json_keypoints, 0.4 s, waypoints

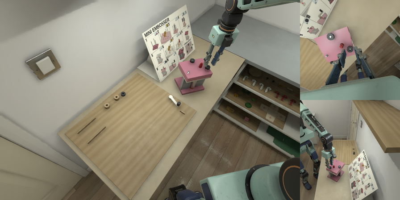R 605 -78 199, 1 0 -100, 6 -100 0, 33. Base. Camera 68 356 743, 54 -14 -83, -18 -98 4
{"arm": {"points": [604.1, -78.0, 318.5, 603.0, -51.1, 198.6, 606.5, -104.4, 198.5]}, "base": [0.0, 0.0, 0.000]}

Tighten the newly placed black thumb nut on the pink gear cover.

{"arm": {"points": [604.6, -78.2, 306.3, 582.4, -63.3, 186.3, 627.2, -92.2, 186.3]}}
